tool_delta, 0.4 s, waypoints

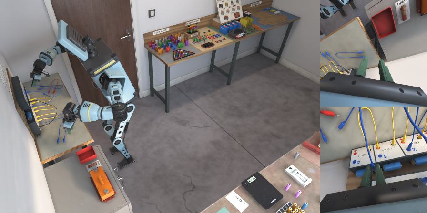R -1125 1235 1627, -48 83 -29, 52 0 -86, 11. L -630 1200 1068, -26 97 3, -11 0 -99, 30. Base. Camera 1432, -1 68 73, 100 2 0

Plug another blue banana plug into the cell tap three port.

R531528561500500500489 L500500499 B500500500
